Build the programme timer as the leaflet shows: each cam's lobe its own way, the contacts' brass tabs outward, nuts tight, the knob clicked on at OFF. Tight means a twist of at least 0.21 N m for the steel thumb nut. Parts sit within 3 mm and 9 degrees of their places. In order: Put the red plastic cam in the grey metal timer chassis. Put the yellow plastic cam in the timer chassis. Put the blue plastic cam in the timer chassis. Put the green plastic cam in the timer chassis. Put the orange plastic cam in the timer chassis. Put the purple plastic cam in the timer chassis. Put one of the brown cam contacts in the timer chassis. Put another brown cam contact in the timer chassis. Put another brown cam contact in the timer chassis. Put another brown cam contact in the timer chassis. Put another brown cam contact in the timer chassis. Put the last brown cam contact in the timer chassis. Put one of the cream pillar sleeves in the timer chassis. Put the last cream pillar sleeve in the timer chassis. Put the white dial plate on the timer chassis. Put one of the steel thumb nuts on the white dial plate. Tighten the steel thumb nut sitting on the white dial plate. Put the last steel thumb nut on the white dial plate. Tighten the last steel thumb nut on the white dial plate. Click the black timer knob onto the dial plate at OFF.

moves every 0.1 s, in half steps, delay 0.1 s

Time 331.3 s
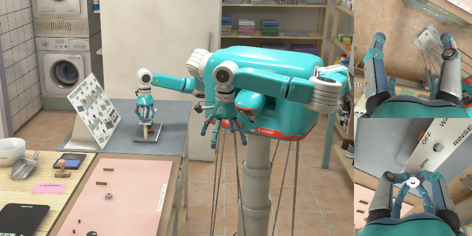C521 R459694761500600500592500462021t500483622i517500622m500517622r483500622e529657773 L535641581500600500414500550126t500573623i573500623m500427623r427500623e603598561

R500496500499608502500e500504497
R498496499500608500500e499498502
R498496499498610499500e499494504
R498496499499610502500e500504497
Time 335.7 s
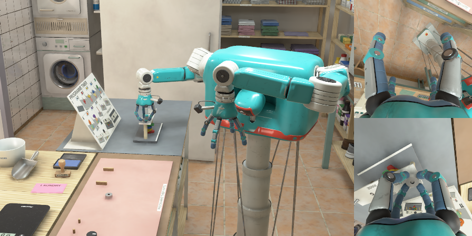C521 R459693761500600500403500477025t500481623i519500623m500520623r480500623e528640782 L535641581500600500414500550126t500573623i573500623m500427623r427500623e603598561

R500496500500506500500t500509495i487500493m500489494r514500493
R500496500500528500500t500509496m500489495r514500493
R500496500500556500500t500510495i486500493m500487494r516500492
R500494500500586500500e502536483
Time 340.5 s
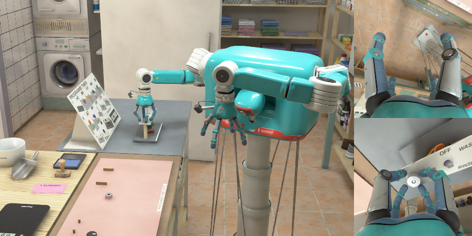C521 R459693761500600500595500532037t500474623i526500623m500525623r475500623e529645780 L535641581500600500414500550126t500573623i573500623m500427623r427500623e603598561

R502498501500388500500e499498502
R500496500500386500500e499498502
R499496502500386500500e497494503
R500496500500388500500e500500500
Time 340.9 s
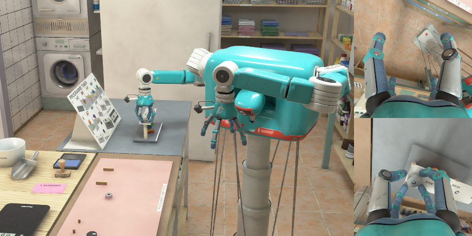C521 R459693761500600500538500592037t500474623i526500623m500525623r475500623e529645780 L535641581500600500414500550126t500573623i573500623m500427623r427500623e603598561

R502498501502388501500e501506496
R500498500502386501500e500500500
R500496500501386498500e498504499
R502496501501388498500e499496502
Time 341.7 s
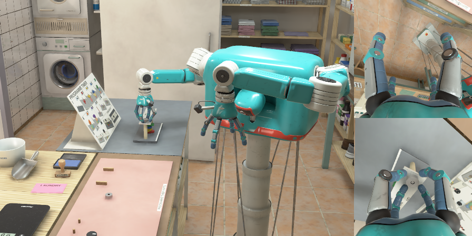C521 R459693761500600500404500527037t500475623i526500623m500525623r475500623e529643781 L535641581500600500414500550126t500573623i573500623m500427623r427500623e603598561

R500496500500428500500m500495500e498480509
R500496500500460500500t500505500i495500500m500495500r505500500
R502498501500486500500t500503499i495500498m500494498r506500498
Rt500512494i482500491m500482491r518500491
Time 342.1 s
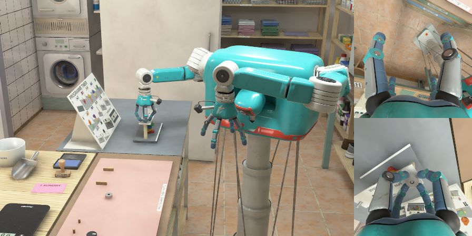C521 R459693761500600500401500483026t500480623i520500623m500520623r479500623e528640783 L535641581500600500414500550126t500573623i573500623m500427623r427500623e603598561

Rt500513493i482500490m500482490r519500490
R500496500500506500500t500513493i483500491m500481489r520500489
R500496500500528500500i484500492m500482490r519500490
R500496500500556500500r520500490
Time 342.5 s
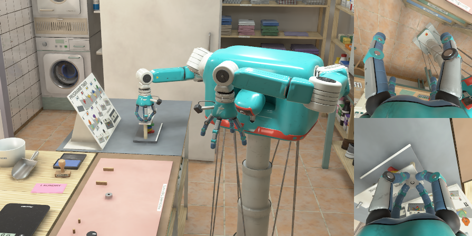C521 R459694761500600500401500487022t500482622i516500621m500517622r481500622e528640783 L535641581500600500414500550126t500573623i573500623m500427623r427500623e603598561

R499494502500584500500r520500489e503536484
R499494502500604500500i484500491
R500494500499612502500e502546476
R500494500499612502500
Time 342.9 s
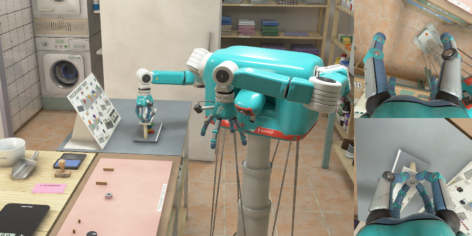C521 R459694761500600500414500550022t500482622i516500621m500517622r481500622e528646780 L535641581500600500414500550126t500573623i573500623m500427623r427500623e603598561

R500494500500612500500e498548472
R500494500500614500500
R500494500500614500500e497522485
R500494500500612500500t500515492i481500489m500479488r523500487e500500500
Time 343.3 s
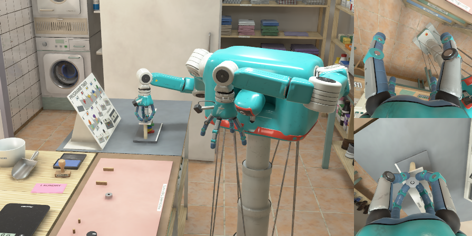C521 R459694761500600500481500598022t500482622i516500621m500517622r481500622e528656773 L535641581500600500414500550126t500573623i573500623m500427623r427500623e603598561

R501494498500612500500t500517491i478500487m499476486r525500485e499490507
R501494498499612502500t500515492i480500489m499478488r523500487e500496503
R500494497499612502500t500512494i484500492m499482491r520500490e500502497
R500494497499614502500t500514493i482500490m499479488r522500488e500500500
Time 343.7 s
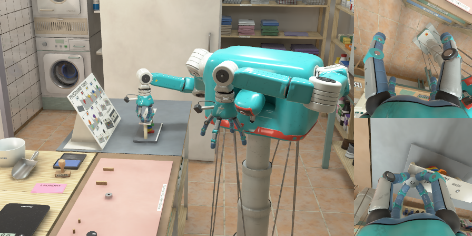C521 R459694762500600500561500580022t500482622i516500621m500517622r481500622e528656774 L535641581500600500414500550126t500573623i573500623m500427623r427500623e603598561

R500496497499614502500t500515492i479500488m499477486r524500486e500500500
R500494497500612500500t500517490i477500485m499475484r526500484e497504497
R498494496500612500500i478500486m499475485e497502500
R498496496499612502500t500516491m499476485r525500485e499498502
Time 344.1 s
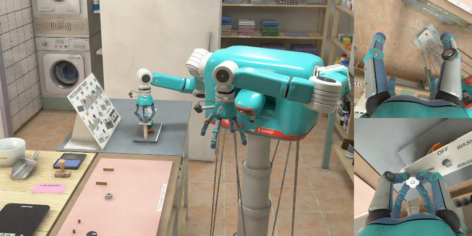C521 R459694762500600501600500507021t500482622i516500621m500517622r482500622e529657773 L535641581500600500414500550126t500573623i573500623m500427623r427500623e603598561

R497494497499612502500e500504497
R497494497499614502500e497502497
R497494497499614502500e499496504
R497494497499612502500e499494504
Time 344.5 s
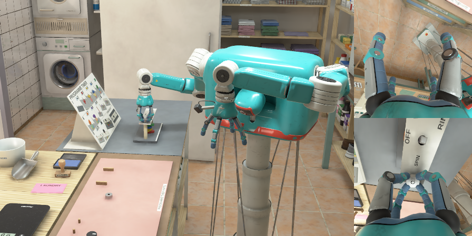C521 R459694762500600500571500430021t500483622i517500621m500517622r482500622e528657773 L535641581500600500414500550126t500573623i573500623m500427623r427500623e603598561

R497494497499612502500e496502499
R497496497499612502500e497504497
R496494499499614502500e497500500
R496494499499614502500e496500499
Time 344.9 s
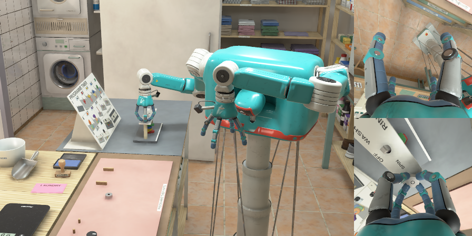C521 R459694761500600500495500400021t500482622i517500621m500517622r482500622e529657773 L535641581500600500414500550126t500573623i573500623m500427623r427500623e603598561

R496494499500612500500e497504497
R496494499499610502500t500513494i482500490m499481490r519500490
R497494500499594502500t500504498i494500497m500493497r507500497
R497494500500568500500t500499500i501500500m500501500r499500500
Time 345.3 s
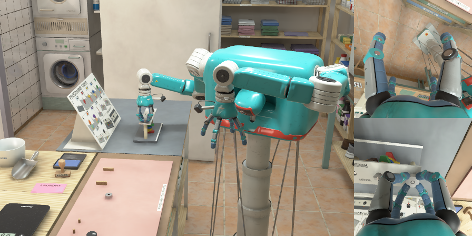C521 R459694761500600500423500436022t500482622i517500621m500517622r482500622e528659771 L535641581500600500414500550126t500573623i573500623m500427623r427500623e603598561

R497496500500512500500t500498500i502500500m500502500r498500500
R497496500502454501500t500498500i503500500m500503500r497500500
R500496500502412501500t500498500i503500500m500504500r497500500
R502496501500392500500t500498499
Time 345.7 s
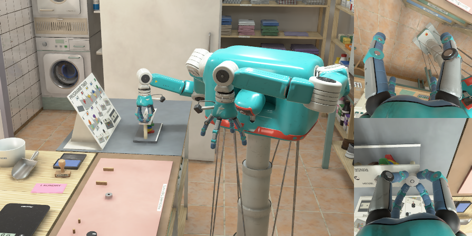C521 R459694761500600501427500432028t500478623i520500622m500520622r479500623e528660770 L535641581500600500414500550126t500573623i573500623m500427623r427500623e603598561

R502498501498384499500i502500500
R500498500500382500500i502500500m500502500r498500500
R500498500500382500500t500499500i503500500m500502500r498500500
R503498500500382500500t500498501i502500501m500503501r498500500e500472516
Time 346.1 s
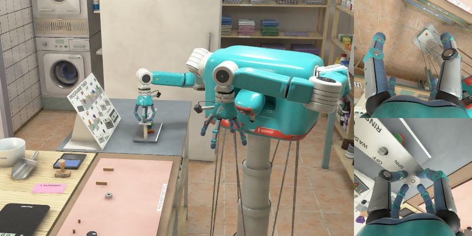C521 R459694761500600500505500400032t500477622i522500622m500523622r477500623e529649778 L535641581500600500414500550126t500573623i573500623m500427623r427500623e603598561

R502496501500382500500i502500501r498500500e501486508
R502496501502382501500i502500501e502498501
R502496501502380501500e501502498
R500498500500380500500m500501500e500500500
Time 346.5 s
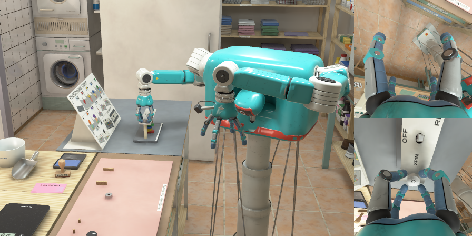C521 R459694761500600500581500441036t500475623i525500623m500525623r475500623e529645780 L535641581500600500414500550126t500573623i573500623m500427623r427500623e603598561

R500498500500382500500e498502499
R500498500502382501500e500498500
R500496500502382501500e502496501
R502496501502382501500e500504497
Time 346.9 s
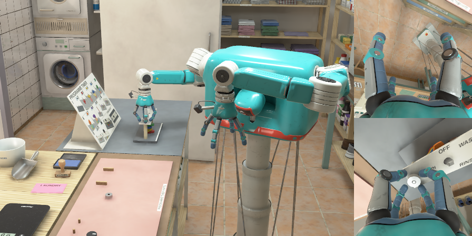C521 R459694761500600500597500526037t500475623i525500623m500526623r475500623e529645780 L535641581500600500414500550126t500573623i573500623m500427623r427500623e603598561

R502498501500382500500e499498502
R500498500500384500500t500503500i496500500m500496500r503500500e499498502
R499496502500400500500t500504500i495500500m500495500r504500500e499496502
R500496500500424500500t500504500e500510494
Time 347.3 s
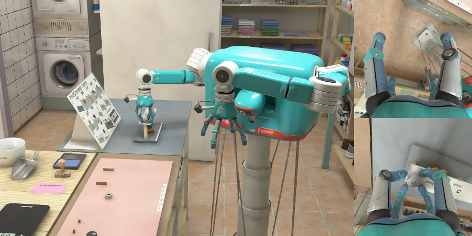C521 R459694761500600500543500590035t500476623i524500623m500524623r476500623e529645780 L535641581500600500414500550126t500573623i573500623m500427623r427500623e603598561

R502496501500458500500t500504500i495500500m500495500r504500500
R500498500500486500500t500504500m500496500r504500500
Rt500501499i497500498m500496498r503500499
Rt500508496i486500493m500486493r513500494
